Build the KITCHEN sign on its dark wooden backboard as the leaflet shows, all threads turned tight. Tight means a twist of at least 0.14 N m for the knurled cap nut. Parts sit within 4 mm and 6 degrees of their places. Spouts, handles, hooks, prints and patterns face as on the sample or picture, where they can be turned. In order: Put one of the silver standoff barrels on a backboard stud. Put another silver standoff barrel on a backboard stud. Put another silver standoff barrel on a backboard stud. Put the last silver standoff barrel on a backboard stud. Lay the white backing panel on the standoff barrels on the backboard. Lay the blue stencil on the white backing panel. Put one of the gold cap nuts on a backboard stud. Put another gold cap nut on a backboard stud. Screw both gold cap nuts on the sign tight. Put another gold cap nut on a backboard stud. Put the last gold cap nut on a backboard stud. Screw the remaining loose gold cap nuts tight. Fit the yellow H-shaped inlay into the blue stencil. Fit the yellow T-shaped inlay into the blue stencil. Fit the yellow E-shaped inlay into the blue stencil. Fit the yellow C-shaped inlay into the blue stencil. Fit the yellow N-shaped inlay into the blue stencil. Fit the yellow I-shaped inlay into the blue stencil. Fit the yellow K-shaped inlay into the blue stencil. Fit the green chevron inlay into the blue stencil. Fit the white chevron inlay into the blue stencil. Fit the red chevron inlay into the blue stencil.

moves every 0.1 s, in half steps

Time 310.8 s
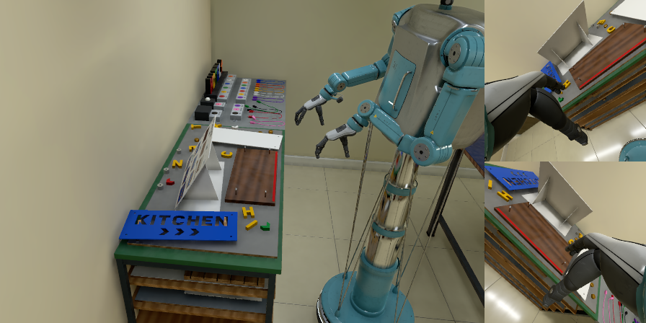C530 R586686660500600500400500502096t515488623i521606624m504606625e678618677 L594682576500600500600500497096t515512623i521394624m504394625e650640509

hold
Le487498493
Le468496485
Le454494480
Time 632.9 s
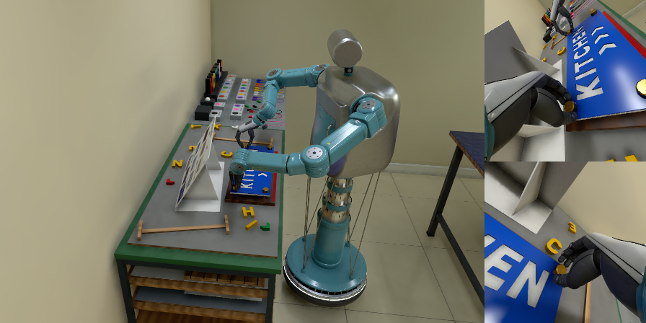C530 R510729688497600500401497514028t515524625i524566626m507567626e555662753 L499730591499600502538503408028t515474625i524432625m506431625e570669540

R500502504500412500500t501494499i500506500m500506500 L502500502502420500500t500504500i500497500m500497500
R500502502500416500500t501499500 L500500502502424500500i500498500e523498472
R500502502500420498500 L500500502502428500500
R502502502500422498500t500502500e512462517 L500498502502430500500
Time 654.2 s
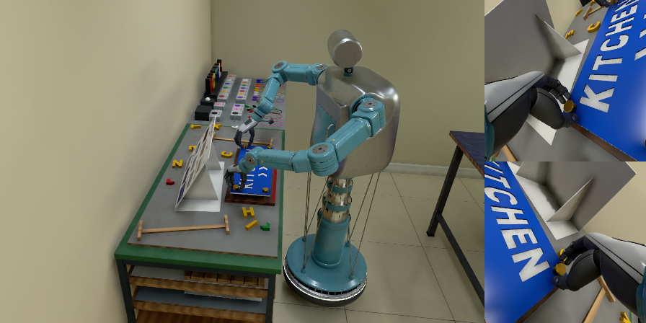C530 R511730688497600499409497459036t515520624i524571625m506572626e561656761 L499730591498600502579503438035t515478624i524428625m506428625e573663533

R500500502498426498500 L500500502502434500500
R500498500498430500500 L498498500500434500500
R500498500498440500500 L498500500500442502500
R498500498500448500500e479470488 L496500500500452502500
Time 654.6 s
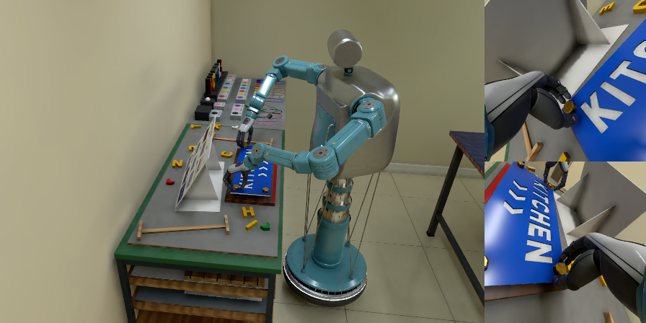C530 R511730689499600497438497422036t515521624i524572625m506572626e562649762 L499730591497600501597503477035t515478624i524428625m506428625e574666533

R498500500500452500500 L498500500500456500500
R498500500500452500500 L498498500500456500500
R500500500500446500500e491522491 L500500500500452500500
R500500498500438500500e493542491 L500500500500444500500
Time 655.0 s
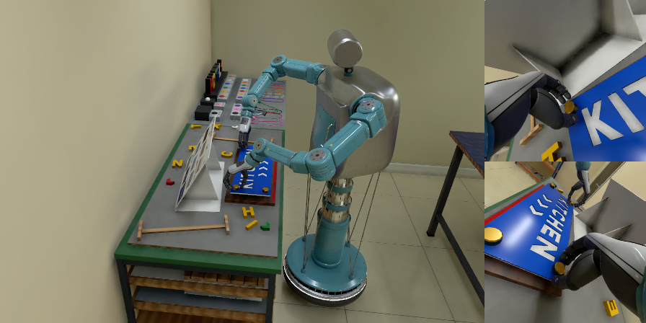C530 R510730689500600497470497405036t515521624i524572625m506572626e558648760 L499730591497600500599503511035t515478624i524428625m506428625e572670537

R502500500500432500500e486544483 L500502502500440500500
R500500498500422500500 L500500500498432500500
R500500498500408500500 L500500500498418500500
R500500498500394500500 L500502502500406500500e464520586
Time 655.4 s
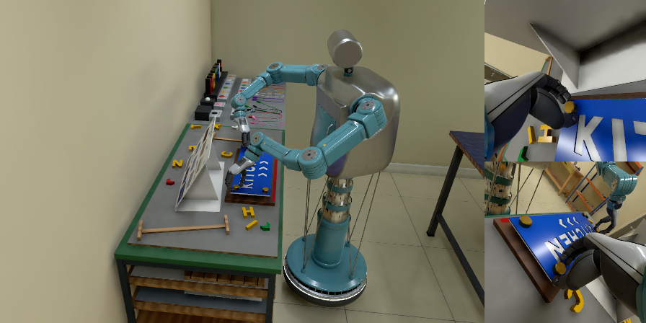C530 R511730688501600497529497404036t515521624i524572625m506572626e553655754 L499730591497600499580503560035t515478624i524428625m506428625e568675548

R500500500500390500500 L498502502500400500500
R500500500500390500500 L500500500498408500500
R500500500502390500500e443504409 L502500500498426498500
R500500500502398500500 L502500500500450498500
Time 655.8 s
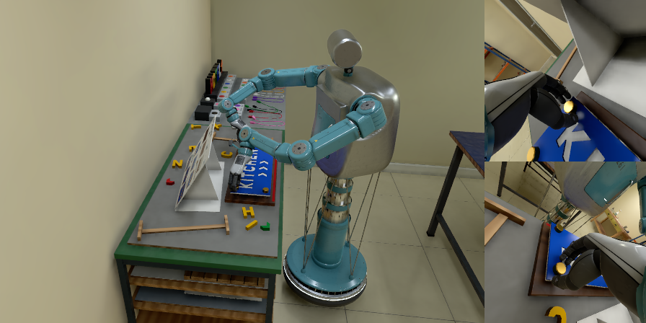C530 R511730688503600497583496445036t515521624i524572625m506572626e540659737 L499730591498600497536503593035t515478624i524428625m506428625e562678566

R498500500502416502500e463488431 L500500500500476500500
R500500502502442502500
R498498502502472502500
R500502502 L500500500500500500500
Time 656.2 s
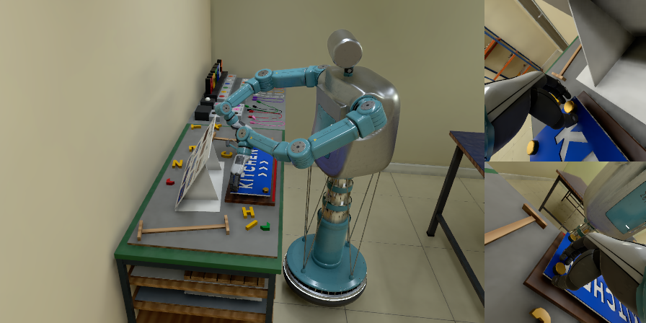C530 R511729688503600499599496486036t515521624i524572625m506572626e536657727 L499730591499600497525503597035t515478624i524428625m506428625e561678570

hold
hold
R500500500502504500500t500503500i500498500m500497500 L500500500500506500500t500497500i500501500m500501500
R500500500500512500500t500508500i500493500m500492500 L500500502500514500500t500492500i500506500m500507500
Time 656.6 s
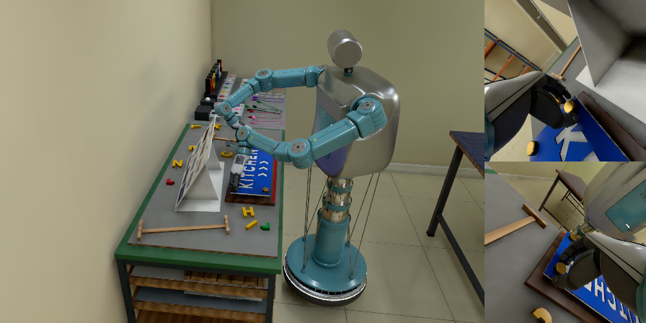C530 R511730688503600500599497484033t515523624i524571625m506570626e536657727 L499730591499600497528503596033t515477624i524429625m506429625e561678569

R498500500500532500500t500509500i500491500m500492500 L500500500500530500500t500489500i500511500m500511500
R500500500500554500500t500505499i500498500m500498499 L500500500500546500500t500499500i500500501m500499500e509494449
R500500500500578500500t501509498i499497499m500496498 L500500498500570500500t500495499i499500500m500500499
R500500500500598500500t501514496i499494498m500494497e541494578 L500500498500590500500t501489497i499502499m500502498
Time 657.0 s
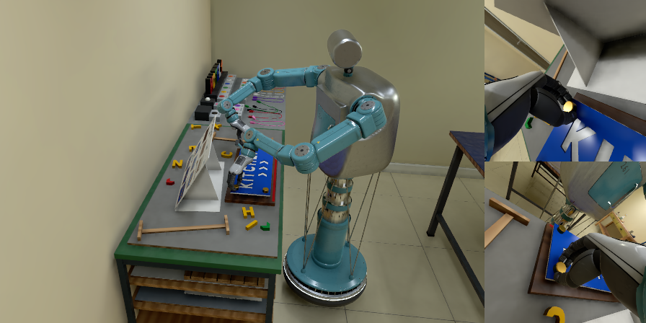C530 R510730688503600499582497443021t516530624i524567625m506565625e539658735 L499730592498600497563503577024t515472624i524433625m506433624e563677559

R500498500500608500500 L502500498500598500500t501485496i499506498m500506498
R500498500498610500500t501513496i499492498m500493498 L502500496500600500500
R500500500498610500500t501514496e566482582 L500500496500600500500t500486496i499505499m500507499e537470418
R500500500500608500500 L500500496502596500500
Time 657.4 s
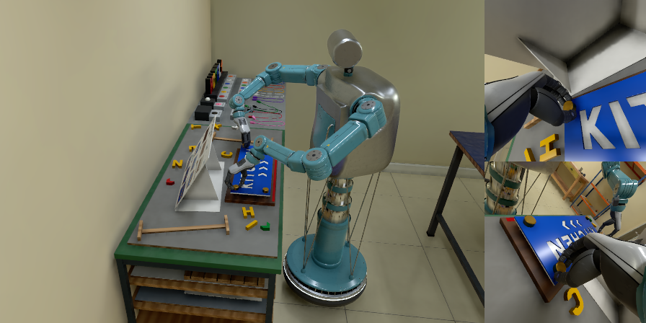C530 R511730689501600498517498401020t516530624i524566625m506564625e551655752 L499730592497600499599504517020t516470624i523435625m506434625e570673541

R500498498500592500500 L498500496502582500500
R500500498498574502500e533474533 L498500496502568500500m500506498
R498500498498564502500 L498500498500560500500
R498498498498560500500 L498500498500554500500
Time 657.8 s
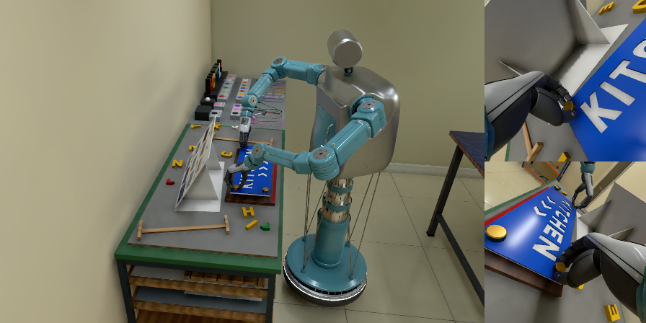C530 R511730689499600498464498407020t516530624i524565625m506564625e559650760 L499730591497600501595503468020t516470624i523435625m506434625e574667533

R500500498498554500500 L498500498502548500500e493464491
R500500498498550500500 L498500498502546500500
R500500498500550498500 L498500498500544500500
R498500498500552498500 L498500498500544500500
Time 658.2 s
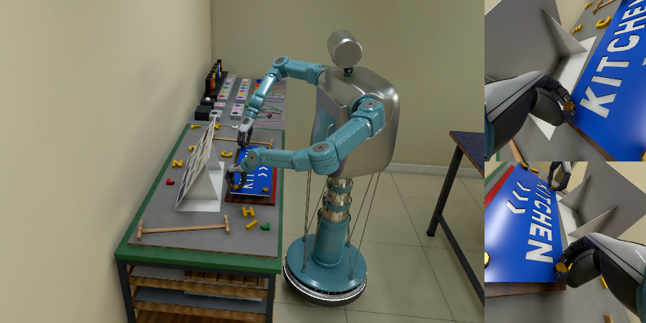C530 R511730689499600497433497426020t515530624i524565625m506564625e562649762 L499730591497600502579503439020t516470624i523435625m506435625e573661532

R498500498500558500500 L496500498500552498500
R498500498500566502500e497522494 L496500498500560500500
R496500496500574502500 L496500500500566500500e487538533
R496500496500588500500 L496500500500578500500
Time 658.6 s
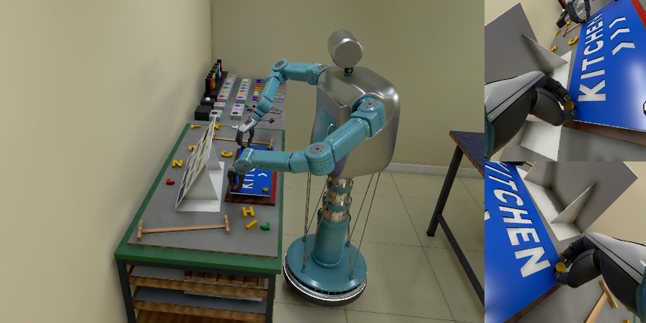C530 R511730688497600498406497465020t515529624i523565625m506564625e562654762 L499730591499600502546503411020t517470624i523435625m506435625e571664536

R496500498500602500500 L496502500500590500500
R496500498500610500500 L498502502502582500500
R496500498502610502500e436546420 L498500502502566498500t497486496
R496500498502594502500 L500500502500538498500
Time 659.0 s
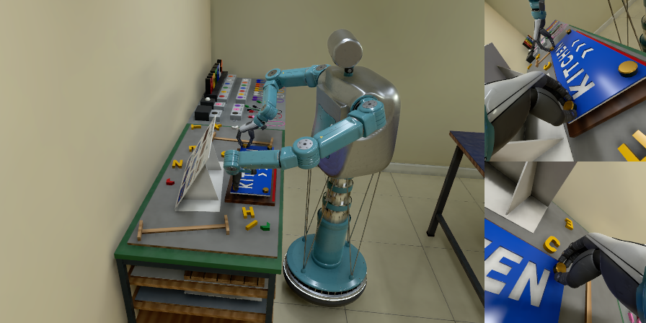C530 R511730688497600499405497531020t514529624i523564625m506564625e552663750 L499730591500600504498504400020t517470624i523435625m506435625e562667552

R494498499502572500500
R496498500502544500500 L500500504500504500500
hold
hold
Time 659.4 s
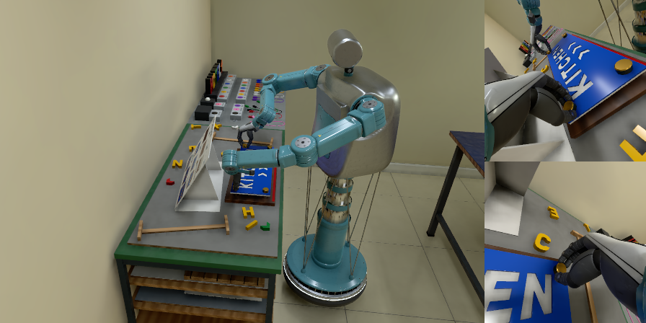C530 R511730688496600501421497561020t514529624i523564625m506564625e547668742 L499730591500600504492504400020t516470624i523435625m506435625e560667555

Rt504516495i500495499
hold
R500500500500500500500 L500500500500500500500i500505499m500507497
hold
R498500500
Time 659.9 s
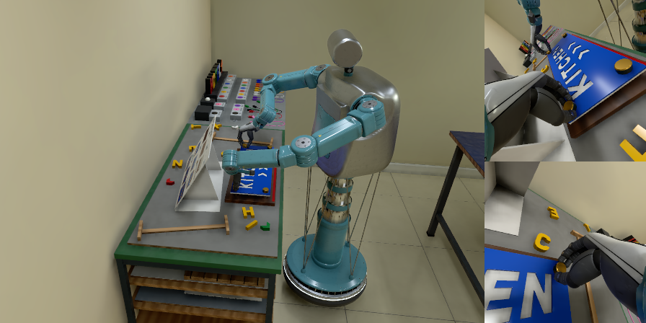C530 R511730688496600500421497561020t515530624i524564625m506564625e547668742 L499730591499600504491504400020t516470624i524435625m507435625e561667554

hold
Rt502510498i499496499m500496499 L498500502500498498500t499491497i499503499m499505498
R496500500502496498500t501502500i500499500m500499500 L498500504500494498500t500498500i500501500m500501500
R494498501504486498500t500499500i500501500m500501500 L498500504500484498500t500501500i500499500m500499500
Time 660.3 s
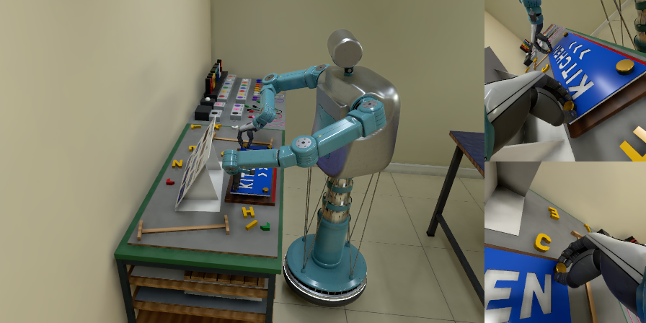C530 R511730688496600501419497559022t514528625i524564625m506565625e547667743 L499730591500600504495504400022t516471624i524435625m506434625e561667554

R496500500504466498500t500499500i500502500m500502500 L500500502498468498500t500501500i500498500m500498500
R496500502502444500500t500499500i500503500m500502500 L500502502500448498500t500501500i500498500m500498500
R498500504500420500500t501499500i500503500m500503500 L502502502500426500500t500501500i500497500m500497500
R500500504500406500500t501496499i500505500m500505500e551454570 L504500500500414500500t499506500i500495500m500495500e547486423
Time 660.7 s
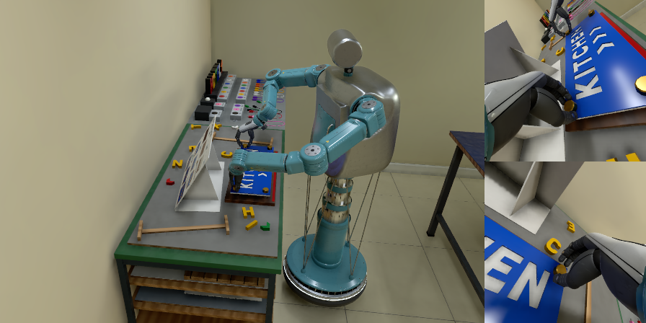C530 R510730688496600500402496517028t515525625i524567625m506568625e552663751 L499730591499600502536502407026t516473625i524432625m507432625e568668542

R500500504502410500500t500495499i500505500m500505500 L502498502500418500500m500496500
R500502504502420500500 L500500502502428500500
R500504504500424498500t500498500 L502502502502432500500e516490476
R500502502500424498500t500500501 L502500502502432500500
